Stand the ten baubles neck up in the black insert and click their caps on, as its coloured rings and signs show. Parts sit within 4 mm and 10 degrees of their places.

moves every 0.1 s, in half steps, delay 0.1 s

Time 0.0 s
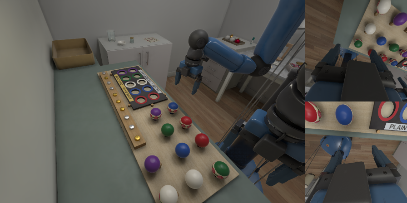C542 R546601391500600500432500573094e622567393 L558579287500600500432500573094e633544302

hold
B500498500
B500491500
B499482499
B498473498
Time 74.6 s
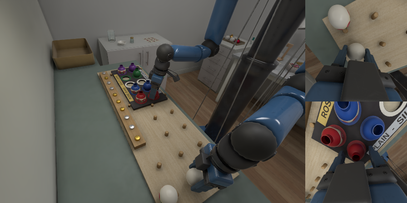C542 R508617398487599504530500595075e582567440 L538614290475597504513499599053e618556335

R500456498478500488500 L499432508518502511500
R501462496472500485500 L495430515528502517500
R501464494470500485500 L491436531531504520500
R501462492469500482500 L487442542531504520500
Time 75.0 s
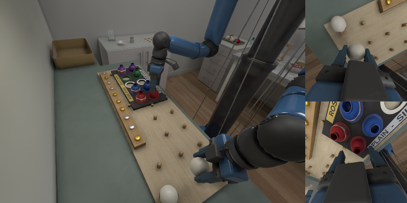C542 R508607397496599486531515594075e581567440 L537599293466592520515485598053e619556332

R502462490469500482500 L485454554531502520500
R500464490468500484500 L481464564531502520500
R500464486468500484500 L480474570531504520500
R499466482469500482500 L482482570531504520500
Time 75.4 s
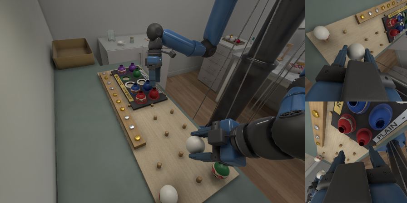C542 R508599395508592462534533588075e578567439 L533590306453579541521465591053e621556332

R497468479471500483500 L480486570531504520500
R498468475471500483500 L480490572529504519500
R499472471468500484500 L480492572529502519500
R499474471468500484500 L481490572531502520500
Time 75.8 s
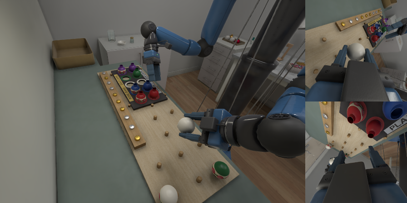C542 R508592390520579442539548578075e573566438 L529587322445560558530449581053e624559336

R501476470469500482500 L481490572531504520500
R502478468469500482500 L482490570531504522500
R504482466468500484500 L482490570531502522500
R506484465468500484500 L480490570529502519500
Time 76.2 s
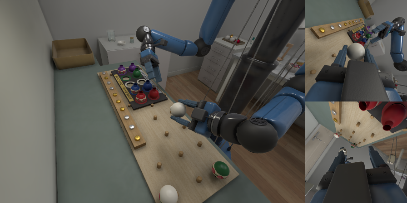C542 R508587383529559425546561565075e569566438 L525585338439535571541437566053e626561341

R508484465468500484500 L480492570529502519500
R510486465468500484500 L480492570531504520500
R514490466469500482500 L478492569531504520500
R514494466469500482500 L474492567529502519500
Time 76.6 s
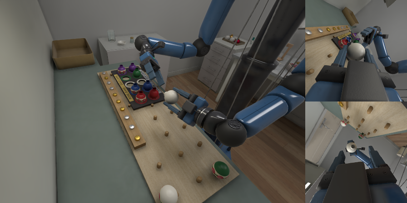C542 R510584375535535413554568549075e569566438 L520583354438508578552430549053e626561344

R516496466468500484500 L475496561528502517500
R518496469472502485500 L475496552524502514500
R515498472483502491500 L481496539514502511500
R512498478 L487498526505502505500
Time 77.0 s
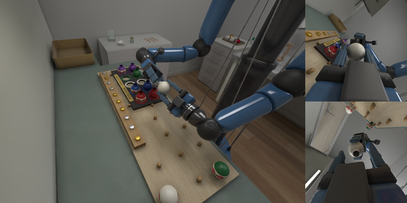C542 R514583368537511408563570533075e569566438 L514582366439485578561429534053e619559346

R508498487 L495500515
L499498504500500500500
R502500500
hold
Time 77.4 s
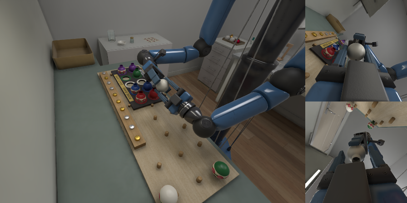C542 R515583365537510408563571533075e570566437 L513582369440483578563429533053e617558347

R500500500500498500472 L500500500
hold
R500500500500500500500
hold
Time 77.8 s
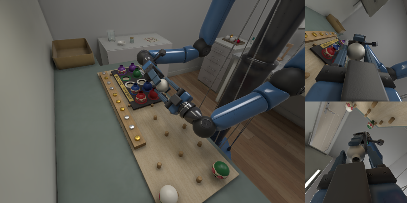C542 R515583365538510408562571533060e570566437 L513582369440483578562429533053e617558347

hold
hold
R500500500500500500493 L500500500500500500522
R500500500500500500504
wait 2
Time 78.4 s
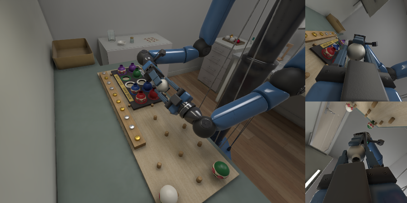C542 R515583365538510408563571533053e570566437 L513582369440483578562429533053e617558347

hold
hold
R499498504 L502498498
R494498513 L506500487
